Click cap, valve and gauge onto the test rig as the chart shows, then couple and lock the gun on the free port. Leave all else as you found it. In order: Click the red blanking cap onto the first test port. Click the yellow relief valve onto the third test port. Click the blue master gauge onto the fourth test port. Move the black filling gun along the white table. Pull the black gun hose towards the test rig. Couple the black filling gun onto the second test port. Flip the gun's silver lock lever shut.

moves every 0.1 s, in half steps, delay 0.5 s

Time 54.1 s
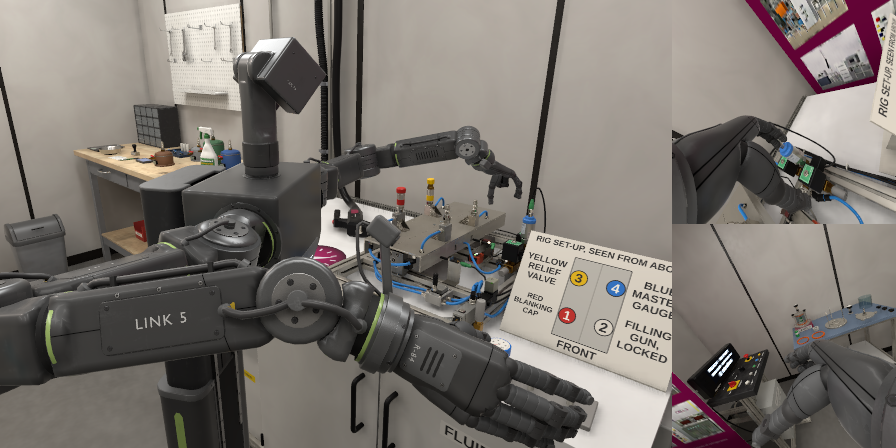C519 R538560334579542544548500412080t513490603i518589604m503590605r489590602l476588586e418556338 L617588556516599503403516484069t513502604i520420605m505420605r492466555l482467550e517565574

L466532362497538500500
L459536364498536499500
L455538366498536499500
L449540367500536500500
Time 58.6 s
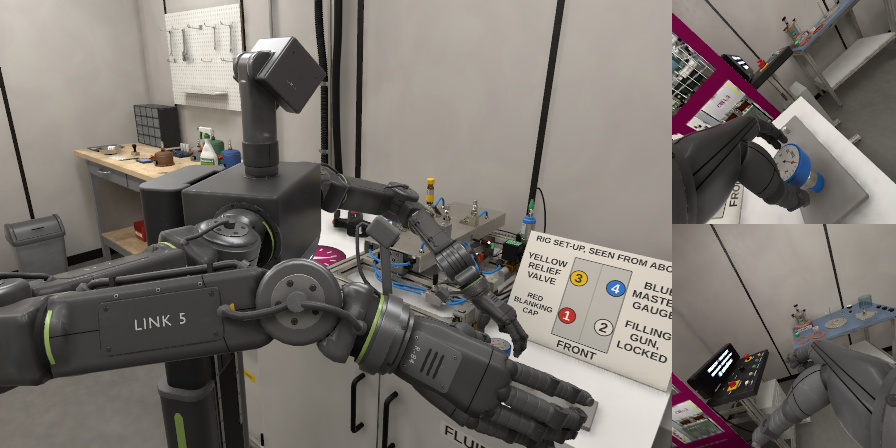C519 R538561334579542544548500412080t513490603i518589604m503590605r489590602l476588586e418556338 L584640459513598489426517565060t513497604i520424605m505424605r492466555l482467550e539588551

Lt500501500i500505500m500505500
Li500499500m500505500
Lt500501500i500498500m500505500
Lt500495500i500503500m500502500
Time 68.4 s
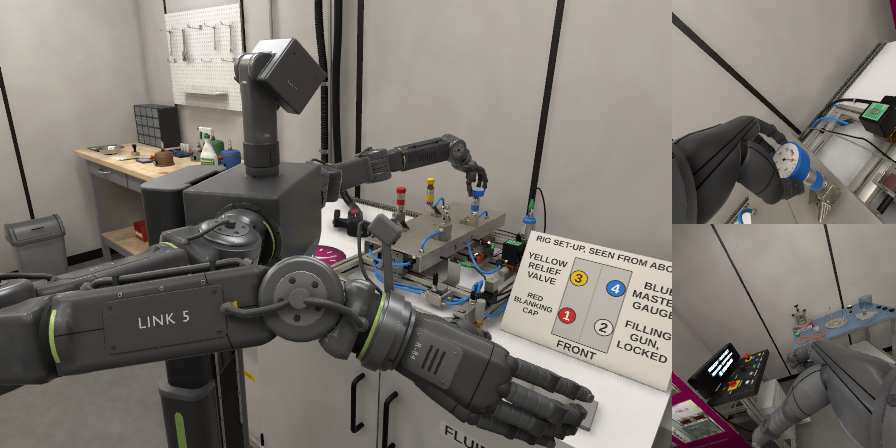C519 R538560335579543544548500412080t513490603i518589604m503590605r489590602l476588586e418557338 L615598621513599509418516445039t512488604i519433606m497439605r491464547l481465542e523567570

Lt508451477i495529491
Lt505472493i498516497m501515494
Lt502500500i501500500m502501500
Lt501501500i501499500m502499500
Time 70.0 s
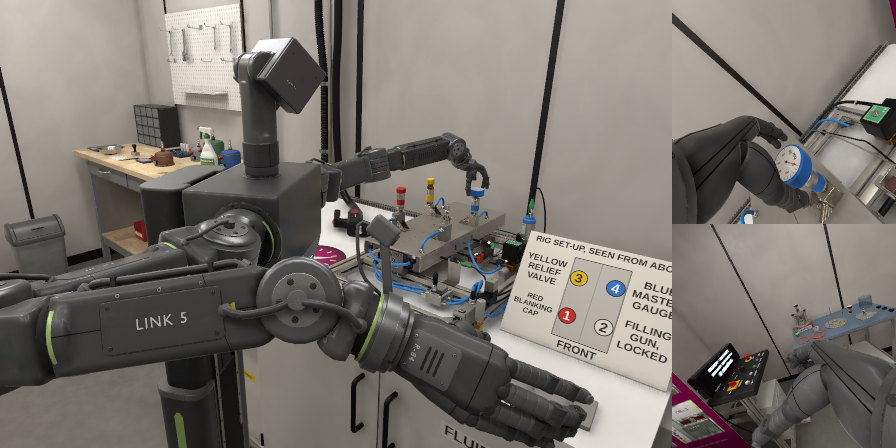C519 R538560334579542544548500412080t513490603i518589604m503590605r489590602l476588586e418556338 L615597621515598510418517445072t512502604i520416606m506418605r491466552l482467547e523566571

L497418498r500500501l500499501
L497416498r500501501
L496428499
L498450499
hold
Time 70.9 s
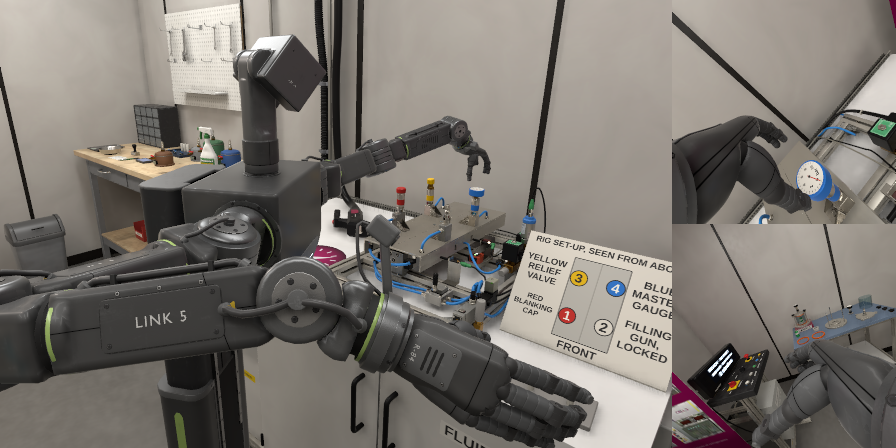C519 R538560334579542544548500412080t513490603i518589604m503590605r489590602l476588586e418556338 L615581621515598509418517445069t512502604i520420606m505420605r492466556l482467550e526559568

hold
L497500500
hold
hold
hold
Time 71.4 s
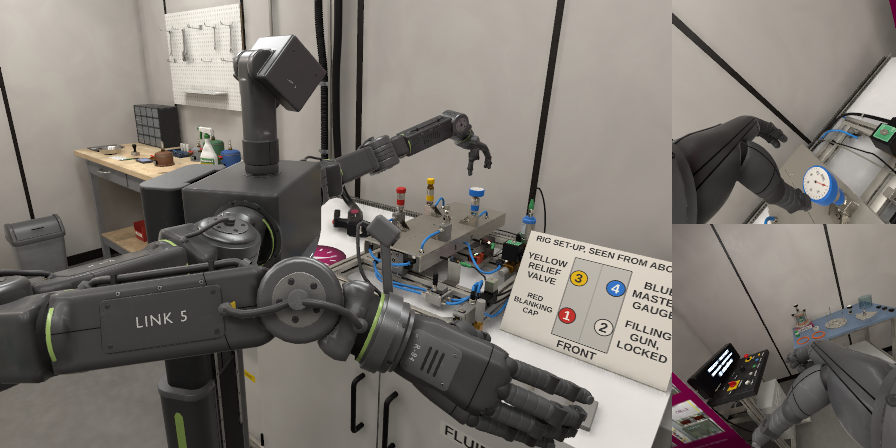C519 R538560334579542544548500412080t513490603i518589604m503590605r489590602l476588586e418556338 L615580621515598510418517445069t512502604i520420606m505420605r492466556l482467550e527558568

hold
B495503500
B487507500
B478513500
B470518500
B461524500
B454528500
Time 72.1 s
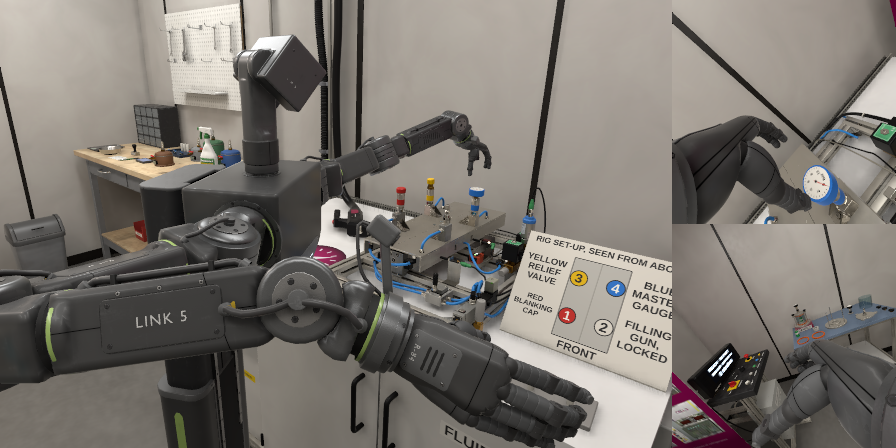C519 R538561334579543544548500412080t513490603i518589604m503590605r489590602l476588586e417556339 L615580621514598510418517445069t512502604i520420606m505420605r492466556l482467550e527559568

B448531499
L497500500 B444533499
B441535500
B440535500
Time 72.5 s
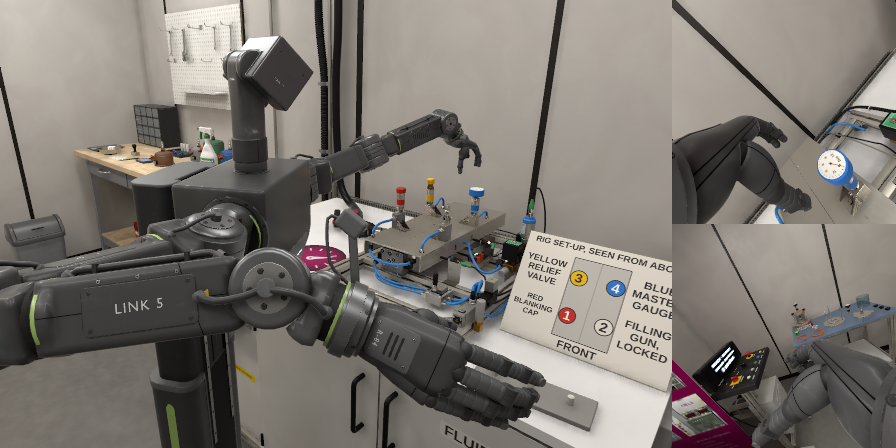C519 R528561344579542544548500412080t513490603i518589604m503590605r489590602l476588586e406555349 L605579631515598510418518445069t512502604i520420606m505420605r492466556l482467550e516559578

B440535500
B442535499
B445534500
B449531500
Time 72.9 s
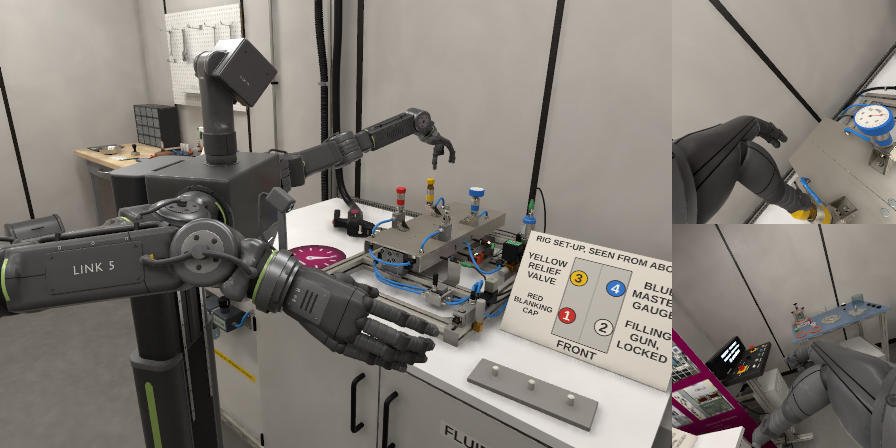C519 R508561362579542544548500412080t513490603i518589604m503590605r489590602l476588586e388555367 L586580649515598510418518445069t512502604i520420606m505420605r492466556l482467550e497559596

B455527500
B462522499
B470517500
B478513500
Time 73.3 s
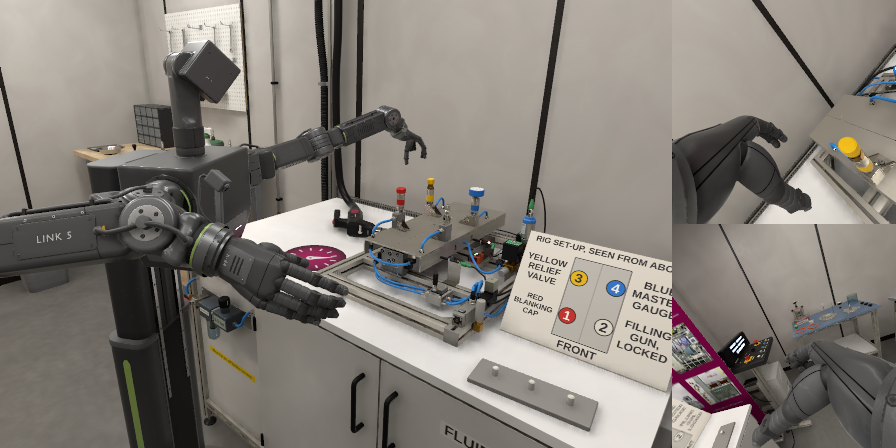C519 R487560382579542543548500412080t513490603i518589604m503590605r489590602l476588586e367556387 L565580669515598510418518445069t512502604i520420606m505420605r492466556l482467550e477559616

B488507500
hold
hold
hold
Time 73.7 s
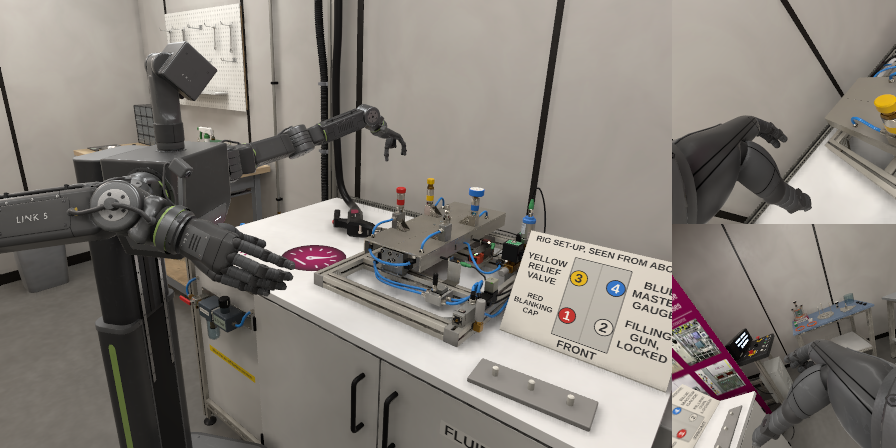C519 R473560396580542543548499412080t513490603i518589604m503590605r489590602l476588586e353556400 L551580682515598509418518445069t512502604i520420606m505420605r492466556l482467550e463559629

hold
hold
hold
hold
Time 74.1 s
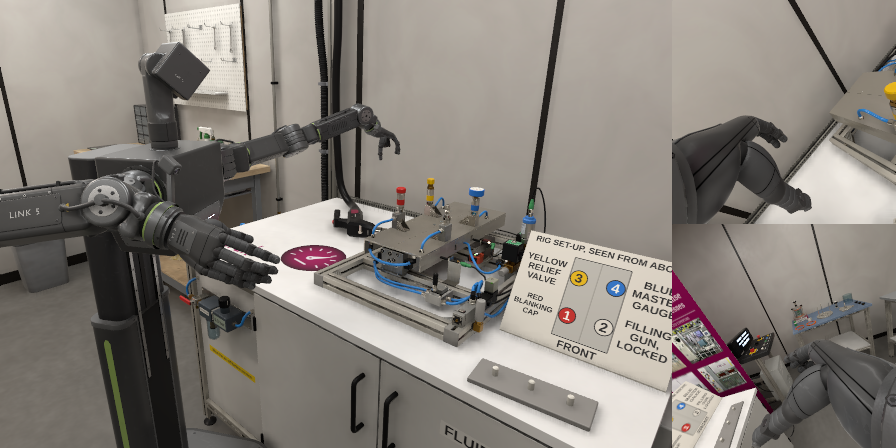C519 R471560398580542543548500412080t513490603i518589604m503590605r489590602l476588586e351556402 L549580684515598510418518445069t512502604i520420606m505420605r492466556l482467550e461559631

hold
hold
hold
hold
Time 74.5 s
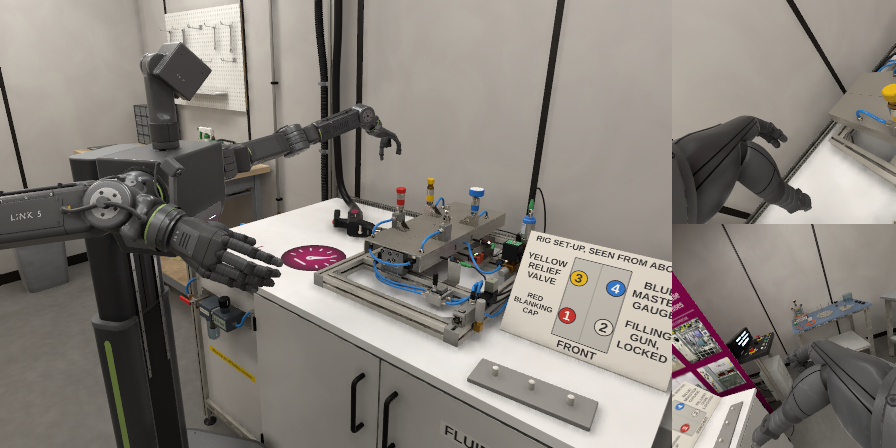C519 R471560398580542543548500412080t513490603i518589604m503590605r489590602l476588586e351556402 L549580684515598510418518445069t512502604i520420606m505420605r492466556l482467550e461559631

hold
hold
E505497
E519489
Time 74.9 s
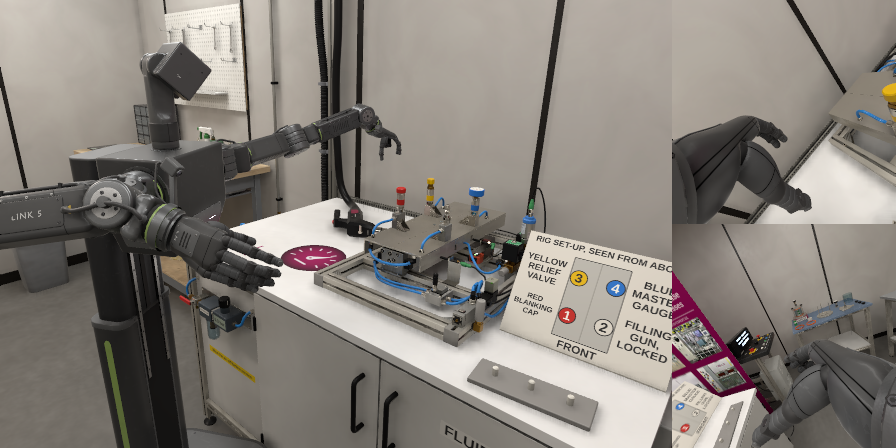C519 R471561398579542543548500412080t513490603i518589604m503590605r489590602l476588586e351556402 L549580684515598510418517445069t512502604i520420606m505420605r492466556l482467550e461559631

E533482
E536480
hold
hold
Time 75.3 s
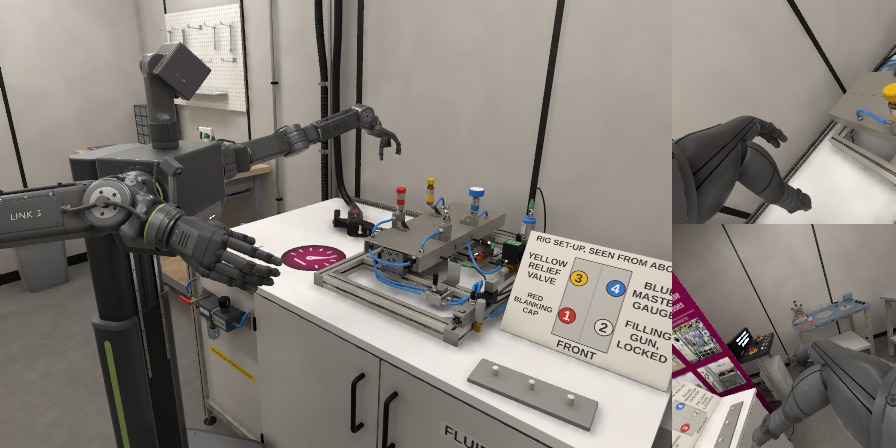C519 R471560398579542543548500412080t513490603i518589604m503590605r489590602l476588586e351556402 L549580684515598510418517445069t512502604i520420606m505420605r492466556l482467550e461559631

hold
hold
hold
hold
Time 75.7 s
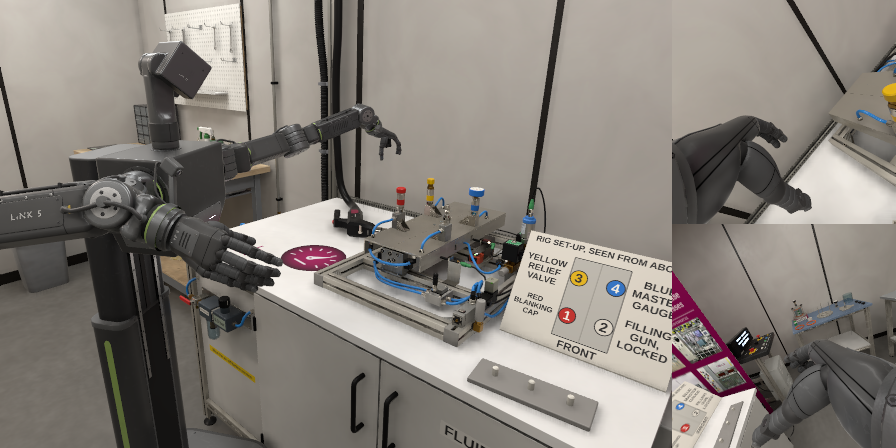C519 R471560398579542543548500412080t513490603i518589604m503590605r489590602l476588586e351556402 L549580684515598510418517445069t512502604i520420606m505420605r492466556l482467550e461559631

hold
L499498499
L501502493500502500500
L510506482501504501500
L521516465501506501500
L531524446503510503500e511524494
L538536431503512503500e514536494
Re501504499 L544546417503514503500e514544489
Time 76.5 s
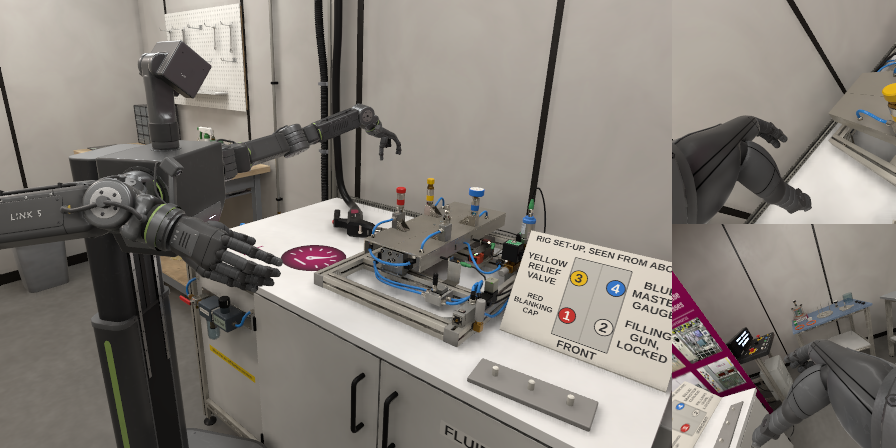C519 R471560398579542543548500412080t513490603i518589604m503590605r489590602l476588586e351556402 L549580684515598510418517445069t512502604i520420606m505420605r492466556l482467550e461559631

Re500504497 L544556405501514504500e514552489
L539566398500516503500e513560487
L531574395499514501500e506570489
L520580398497512500500e499578490
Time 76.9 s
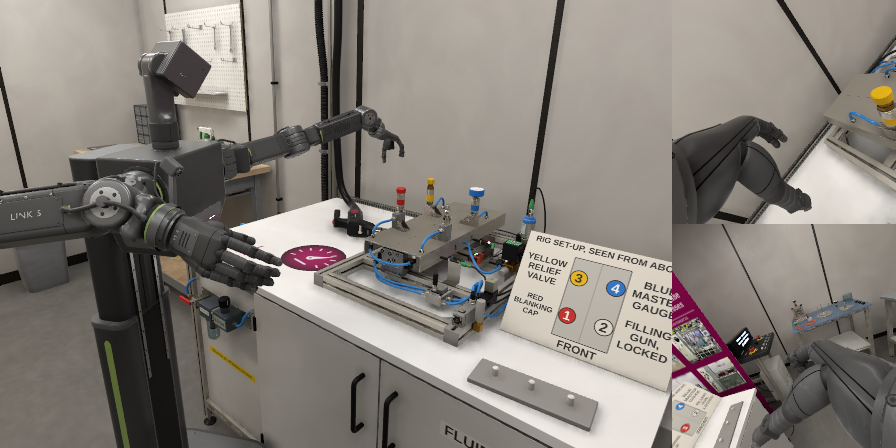C519 R471560398579542543548500412080t513490603i518589604m503590605r489590602l476588586e351556402 L553583678514599510416517449069t512502604i520420606m505420605r492466556l482467550e462562630

L506584407497510497500e489590492
L489584421496506496500e477594494
L472582441496500493500e465596499
L456574462496492493500e452594500
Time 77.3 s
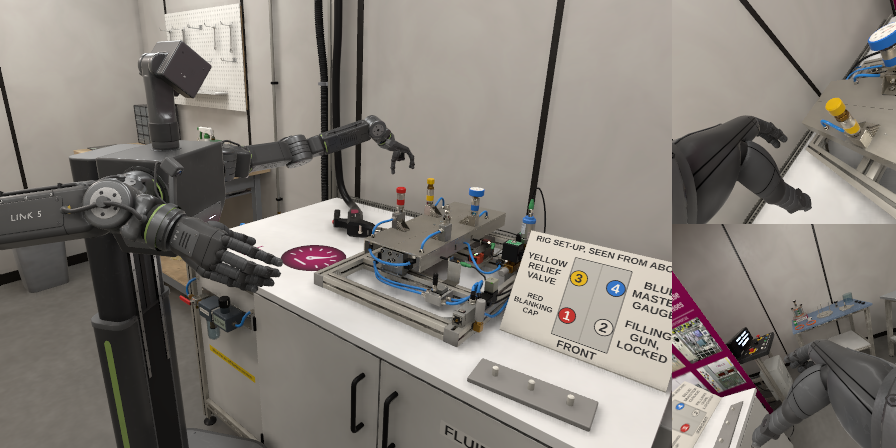C519 R471561398579543543548500412080t513490603i518589604m503590605r489590602l476588586e351556402 L561592663513599510412516456069t512502604i520420606m505420605r492466556l482467550e464571629

L441566486496486490500e441590503
L426554511499482490500e429584506
L414542533500478489500e419574507
L404528551504474487500e414564510
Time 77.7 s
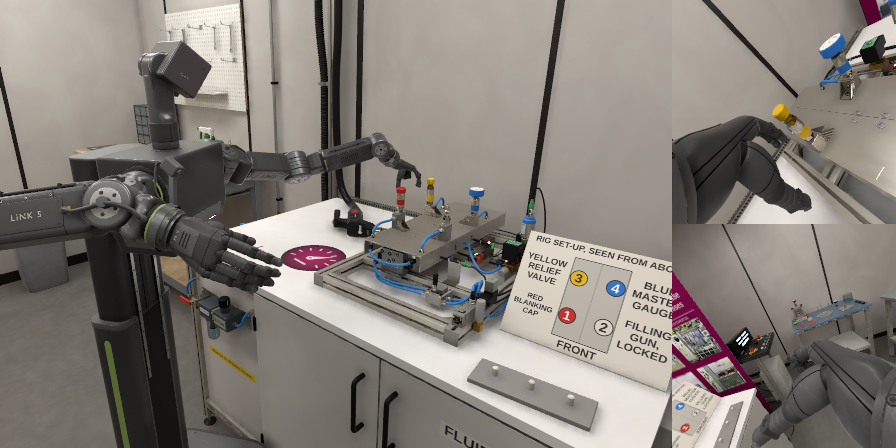C519 R471561398579543543548500412080t513490603i518589604m503590605r489590602l476588586e351556402 L562606647515599509410517461069t512502604i520420606m505420605r492466556l482467550e461586628

L398514562507470487500e410552511
L395500571511470489500
L398488571513470490500
L404482568513472490500e424518511
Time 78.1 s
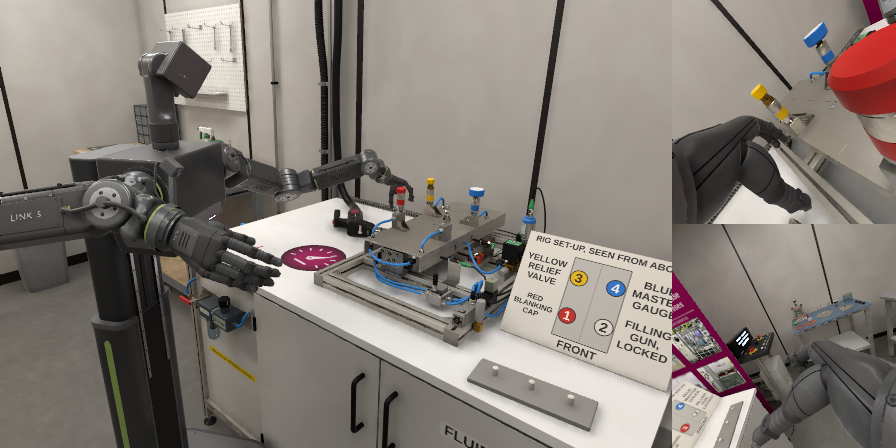C519 R471561398579542543548500412080t513490603i518589604m503590605r489590602l476588586e351556402 L553617645520598508414521454069t512502604i520420606m505420605r492466556l482467550e449600629

L415478559514476492500e432510511
L427476551513480493500e442504510
L443478537510484496500e458500509
L460484525508490497500e472498506
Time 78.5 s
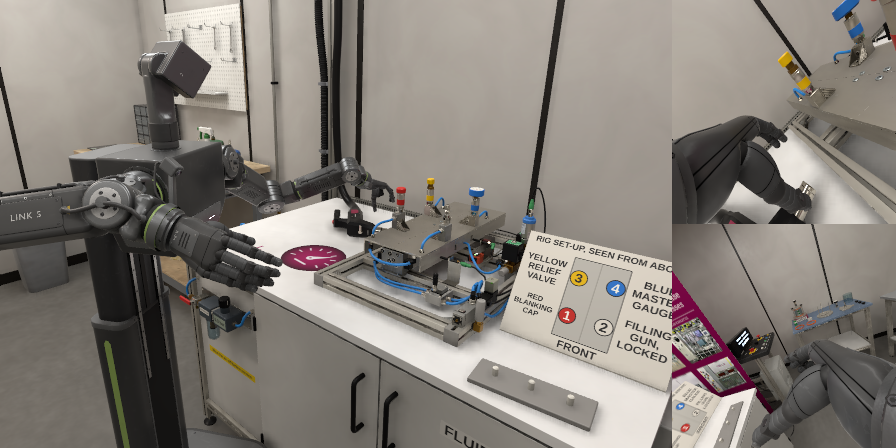C519 R471560398579542543548500412080t513490603i518589604m503590605r489590602l476588586e351556402 L539619654525596514423529443069t512502604i520420606m505420605r492466556l482467550e438607630

L479492513504494499500
hold
hold
hold
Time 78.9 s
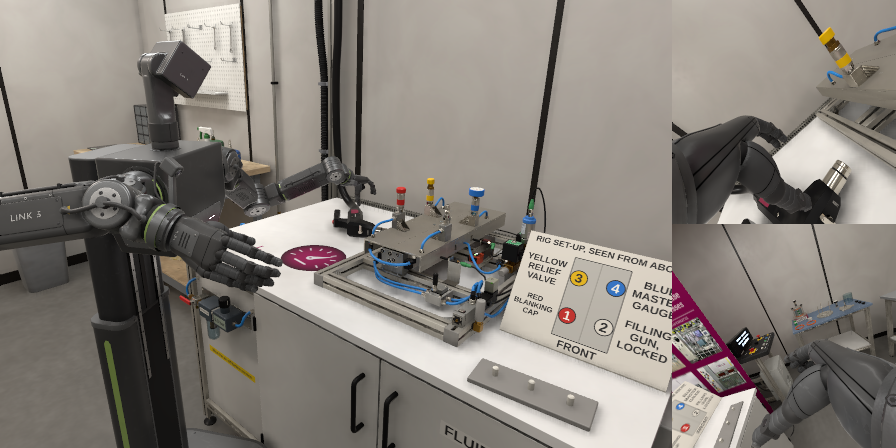C519 R471560398579542543548500412080t513490603i518589604m503590605r489590602l476588586e351556402 L523615665528592526435539435069t512502604i520420606m505420605r492466556l482467550e424610632

hold
hold
hold
hold
